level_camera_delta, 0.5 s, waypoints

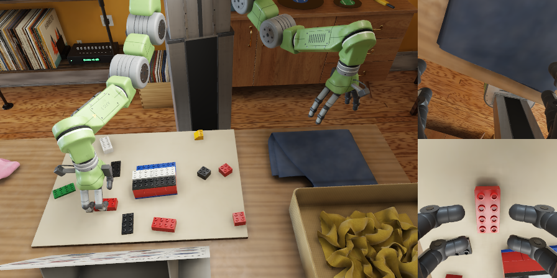R -325 765 538, 0 100 0, -3 0 100, 41, tips 19 -29 131, 18 29 131, -18 29 131, -18 -29 131. L 386 681 805, 0 100 0, -90 0 -43, 126, tips 18 74 147, 18 -74 147, -18 -74 147, -18 74 147. Base. Camera 824, -2 71 71, 100 2 0

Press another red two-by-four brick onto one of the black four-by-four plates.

R501534500500500500499t500500500i500500500m500500500r500500500 L500500500 B500500500
